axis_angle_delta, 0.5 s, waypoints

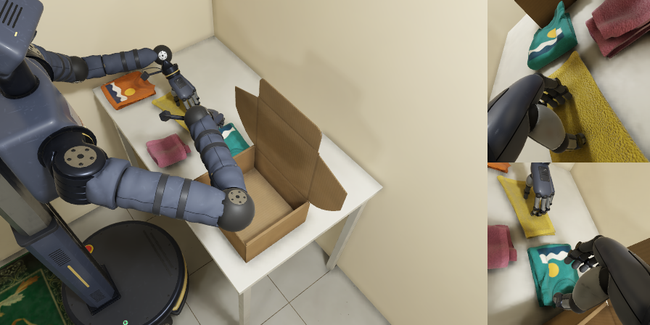R 453 -70 958, 0 0 -100, 70 71 1, 50, tips 15 14 125, 21 79 126, 4 79 126, -12 80 122, -27 82 109. L 514 217 800, 0 -1 -100, -16 99 -1, 60, tips 15 -9 124, 21 -84 125, 4 -84 125, -12 -85 122, -28 -87 110. Base. Camera 79 -804 1933, 34 48 -81, 81 -58 0

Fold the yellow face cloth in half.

right position: 0.0 0.1 0.0; rotation: -0.08 0.10 -0.99 0.4; gripper: 5.0; thumb: 0.0 -0.1 0.0; index: 0.0 0.0 0.0; middle: 0.0 0.0 0.0; ring: -0.1 0.0 0.0; little: 0.0 0.0 0.0
left position: 0.0 0.0 -0.4; rotation: 0.39 0.25 0.88 0.7; gripper: 4.2; thumb: 0.0 -0.4 0.0; index: 0.0 0.6 0.0; middle: 0.0 0.5 0.0; ring: 0.0 0.5 0.0; little: 0.0 0.4 0.0
base: 0.0 0.0 0.1
